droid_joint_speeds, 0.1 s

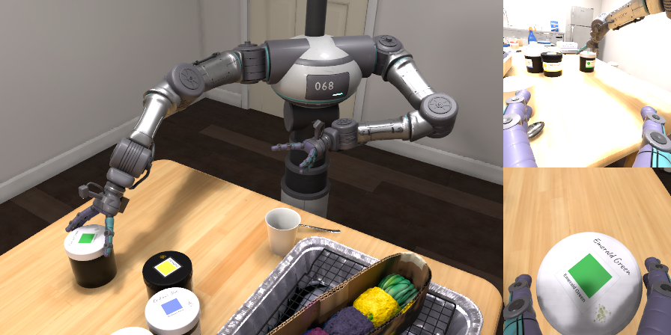R joints 103 52 32 39 102 30 -45, 444 -563 86, 47 -52 -71, -75 -66 -1, 83, tips 0 -55 94, 8 54 94, -8 54 94. L joints 72 18 74 120 -30 38 9, 271 -137 117, 38 -92 -8, -92 -38 0, 83, tips 0 53 94, 8 -53 95, -8 -53 94. Torso joints 225. Camera 1142 -382 660, -83 15 -53, 18 98 0

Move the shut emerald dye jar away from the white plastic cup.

[1.19, 0.26, -0.79, 1.31, -1.03, 0.13, 1.13, 0.00, 0.000, 0.000, 0.000, 0.000, 0.000, 0.000, 0.000, 0.000, 0.000, 0.00, 0.00, 0.00, -0.01, 0.00, 0.00, 0.00, 0.00, 0.000, 0.000, 0.000, 0.000, 0.000, 0.000, 0.000, 0.000, 0.000, 0.000]
